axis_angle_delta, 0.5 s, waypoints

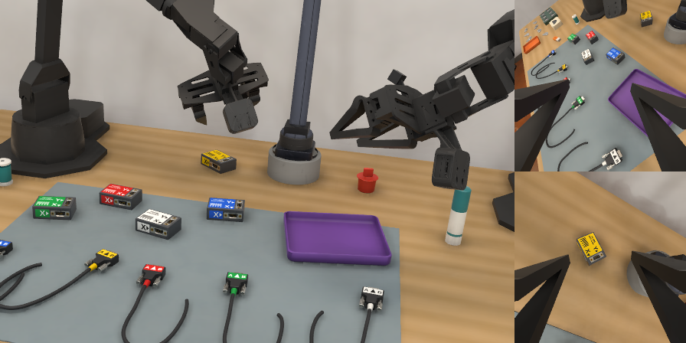R 51 -130 118, -60 -9 -80, -45 86 25, 66. L 325 108 202, -25 -77 -58, -76 53 -37, 66. Camera 1203 120 522, -91 -14 -40, -18 98 6

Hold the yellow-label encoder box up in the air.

right position: -0.5 1.0 -5.8; rotation: -0.07 0.15 0.99 5.1
left position: 0.0 0.0 0.0; rotation: 0.92 0.16 0.35 0.1
